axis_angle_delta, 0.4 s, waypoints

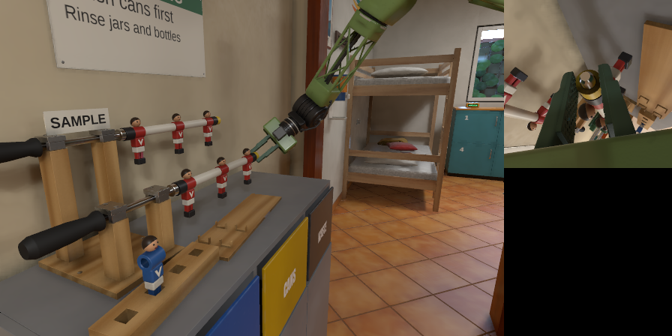R 1100 -114 1019, 60 53 -60, -71 0 -71, 24. Camera 664 735 1220, 45 -86 -24, -89 -46 -1

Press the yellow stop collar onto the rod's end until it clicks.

position: 0.0 0.0 0.0; rotation: 0.83 0.27 0.48 0.6; gripper: 1.4
